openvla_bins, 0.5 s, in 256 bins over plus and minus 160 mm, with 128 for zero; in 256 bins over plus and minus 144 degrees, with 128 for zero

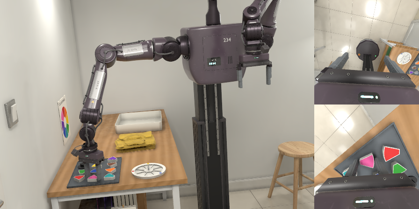R -285 324 1615, 9 97 22, -87 -4 49, 51. L 398 -87 1467, 8 97 23, -98 12 -14, 110. Base. Camera 678, -8 -97 -22

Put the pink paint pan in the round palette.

128 128 128 128 128 128 96 128 128 128 128 128 128 255 128 128 128
